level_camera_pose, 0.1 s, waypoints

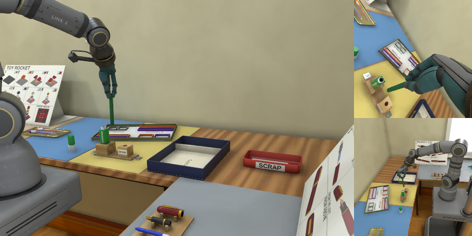R -222 169 991, 0 100 0, 10 0 100, 3, tips 13 31 104, 18 44 105, 3 48 105. Base. Camera 1117, -1 25 97, 100 4 0
R445542498500600500510500600003t500500500i500500500m500500500 B500500500

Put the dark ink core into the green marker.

R444542498500600500509500600000t500505498i500497499m500496499
